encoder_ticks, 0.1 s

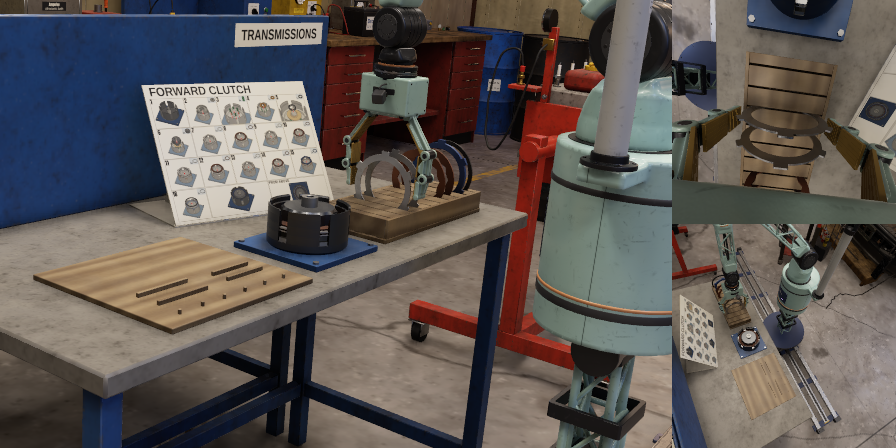R joints 2 43 139 3 -2 -95, 530 -14 74, 0 0 -100, 100 0 0, 156. Torso joints 241. Camera -522 1673 535, 55 -79 -27, -81 -59 8
2066,2536,3635,2080,2024,972,156,241

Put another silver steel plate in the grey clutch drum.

2065,2538,3637,2096,2017,955,156,241
